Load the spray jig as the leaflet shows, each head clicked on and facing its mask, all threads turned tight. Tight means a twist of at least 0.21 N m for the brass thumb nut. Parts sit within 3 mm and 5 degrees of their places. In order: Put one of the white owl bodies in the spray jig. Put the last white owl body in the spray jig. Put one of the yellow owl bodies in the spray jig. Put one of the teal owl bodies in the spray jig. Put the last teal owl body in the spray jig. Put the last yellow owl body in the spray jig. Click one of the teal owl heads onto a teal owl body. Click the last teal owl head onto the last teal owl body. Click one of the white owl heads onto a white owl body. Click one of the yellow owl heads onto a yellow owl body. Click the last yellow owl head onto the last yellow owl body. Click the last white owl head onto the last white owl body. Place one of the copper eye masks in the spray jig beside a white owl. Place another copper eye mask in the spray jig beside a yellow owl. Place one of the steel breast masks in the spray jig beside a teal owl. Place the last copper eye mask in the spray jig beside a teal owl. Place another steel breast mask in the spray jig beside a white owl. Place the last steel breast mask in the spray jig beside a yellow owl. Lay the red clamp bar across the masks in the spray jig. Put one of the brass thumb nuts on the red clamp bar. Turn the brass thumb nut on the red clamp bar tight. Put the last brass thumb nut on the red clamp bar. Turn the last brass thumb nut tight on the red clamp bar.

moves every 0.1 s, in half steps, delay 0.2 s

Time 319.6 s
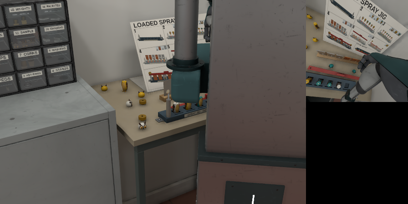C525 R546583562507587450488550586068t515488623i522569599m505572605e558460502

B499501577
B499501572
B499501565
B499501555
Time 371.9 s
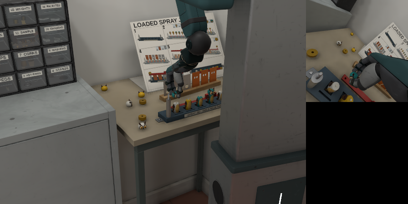C525 R520619533504600502450500587017t516530624i523564626m506562625e518485538

R577504495501524498500
R547510497501514498500
R522508499499506497500
hold
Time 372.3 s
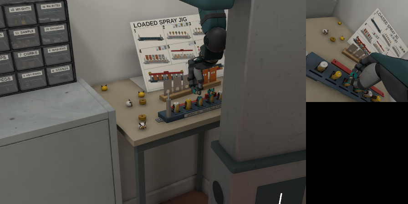C525 R538618531505600502469500595017t516530624i523564626m506562625e537487545

hold
hold
R501502498503496497500
R502508496504492495500t501518495i499489497
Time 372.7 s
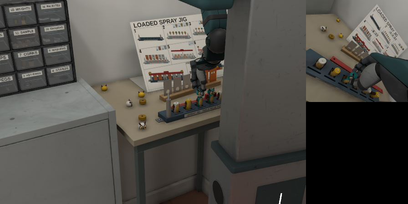C525 R539618531506600501469501595017t516530624i523564626m506562625e538487546

R499510497504492495500
R500510500
R500510500
R500508500
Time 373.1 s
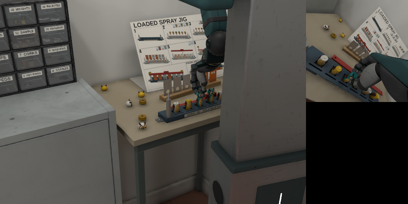C525 R539620531509600504465499594017t515530624i524563626m506562625e538490545

hold
R500506500
hold
hold
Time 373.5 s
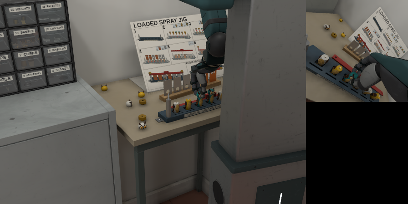C525 R539620531509600504465499594017t515530624i524563626m506562625e538490545

hold
R501500498t501509498i499495499m500496499
R501494498t501500500i500500501m500499500
Rt500498500i500502500m500502500
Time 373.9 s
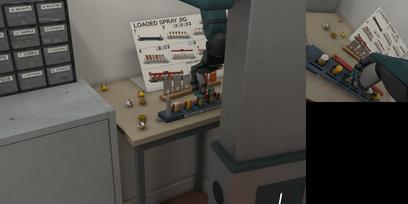C525 R539620531508600504465499594018t515530624i524563626m506562625e538490545

Rt500496500i500504500m500504500
Rt499492499i500509499m500509499
hold
Rt500496500i500505499
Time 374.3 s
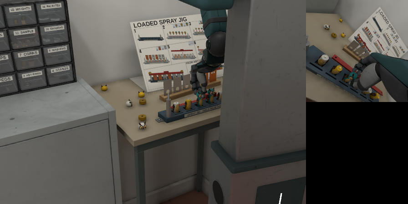C525 R539620531509600504465499594027t515526625i524568626m506567625e538490545

hold
Rt501506500i500495500m501496500
Ri500496500
Rt500506500i500496500
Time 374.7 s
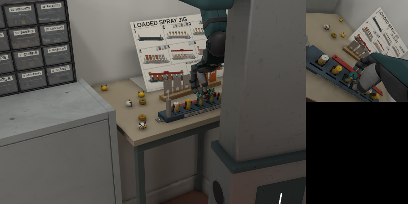C525 R539619531509600504465499594036t515521624i524573625m506572625e538490545

Rt500504500i500495500m500496500
Rt500503500m500496500
Rt500504500i500495500
Ri499495500m500496500
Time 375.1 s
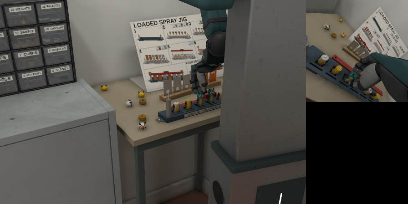C525 R539619531509600504465499594022t515528624i524566625m507566625e538490545

Rt500500499i499499500m499500500
Rt500504498i499498499m500499499
R500500500t501509498i499497499m500498499
Rt501509498m500497499
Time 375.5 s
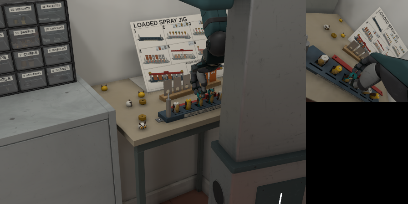C525 R539619531509600504465499594021t515528624i524564626m506565625e538490545

Ri500496499
Ri500494499m500496499
hold
Rm500496499
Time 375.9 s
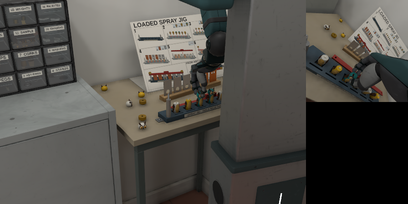C525 R539619531509600504465499594019t515530624i524564626m506564625e538490545

Rt500508498
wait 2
R500498500
R502496501
R500496500499504502500
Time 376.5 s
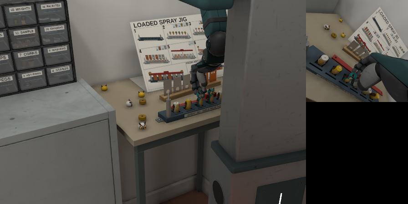C525 R539619531509600504465499594019t515530624i524564626m506564625e538489545

R497498501496508505500
R497502501
hold
R500502500
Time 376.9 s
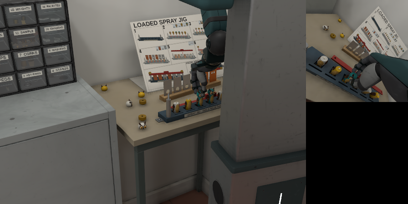C525 R539619531507600502468500595019t515530624i524563626m506564625e538488545

hold
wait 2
Rt501504499i499498499m500498499
Rt500499500i500499500m500499500
Rt500498500i500502500m500502500
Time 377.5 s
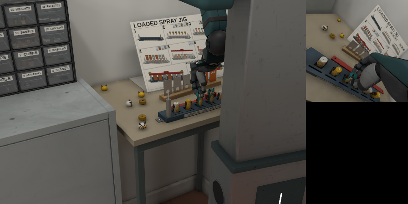C525 R539619531507600502468500595019t515530624i524564626m506564625e538489545

Rt500496500i500504500m500505500
Rt500493500i500510500m500509500
Rt500494500i500508500m500506500
Ri500504499
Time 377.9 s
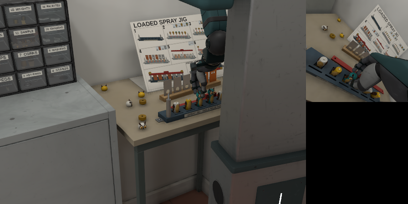C525 R539619531507600502468500595028t515525624i524568626m506569625e538489545

hold
Ri499499500
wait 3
R500482500t501502500i500498500m500499500
R498466499500498500500t501506499i500496499m500497499
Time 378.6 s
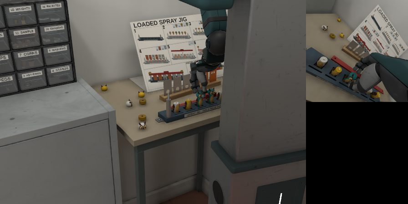C525 R539619531507600502468500595035t515522624i524572626m507572625e538489545

R486462492496488494500t500502500i500498500m500499500
R470470480491474490500t500499500i500501500
R443478466484454482500m500501501
R423482452480434476500
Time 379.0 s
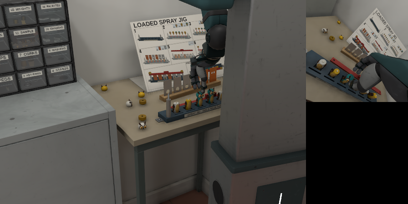C525 R537613530509600501462503593030t515525624i523569625m507570625e534481545

R411482445478422471500
R406482441479418469500
R403482437479416469500
R402488435479416469500
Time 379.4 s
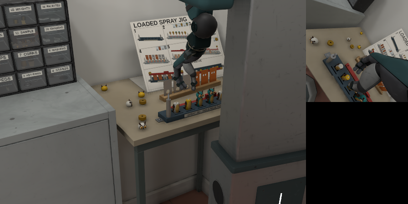C525 R525610522525597496431521570033t515523624i524571625m507571625e517471537

R402504435481418470500
R408522435484422471500
R417544441485430474500
R430556447488442477500
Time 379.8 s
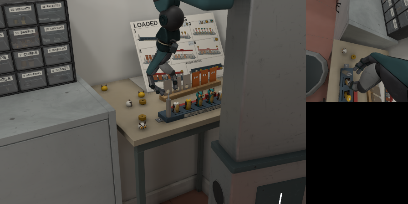C525 R507608510546588505412545516033t515522624i523571625m507571625e496461518

R449552462492458483500
R468536475496474489500
R483518488498486495500
hold
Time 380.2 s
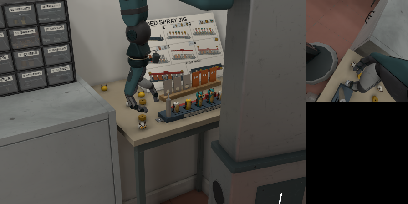C525 R492618500555581521424559474033t515522624i523571625m507571625e482471500

hold
R502500501
hold
hold
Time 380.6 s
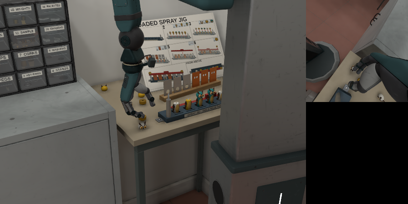C525 R491619499556580522426560471033t515522624i523571625m507571625e481472499

R500516500500502500500
R501532498
R501536498
R498526499500494500500
R499514502500466500500
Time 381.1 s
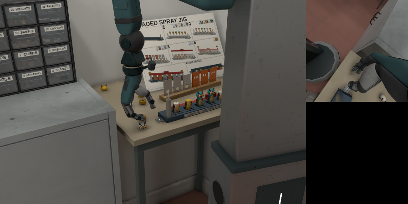C525 R491624499556580522425560471033t515522624i523571625m507571625e481477500

R501506503500434500500
R501504503500414500500
R498502504500408500500m500504501
R498502504500412500500m500505501
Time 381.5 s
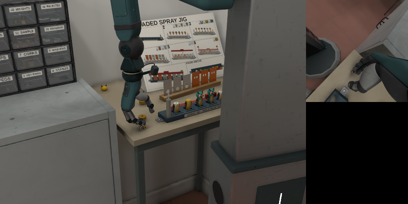C525 R490626499547580538438560450031t515522624i524569625m506568624e480478497

R498500504500422500500i500503501
R499486502503460503500m500506502
R498474499505504509500i501503501
R497474497504550519500i500501500m500501501
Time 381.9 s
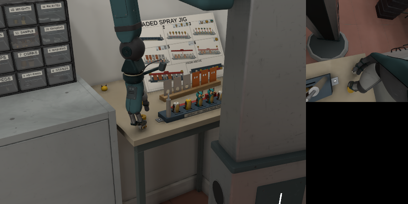C525 R489626501518580557475560424032t515522624i524570625m506570625e479477495

R495484496504578530500i500499499m500498499
R496496498501592538500
R496502498497594540500
R499506497492592542500
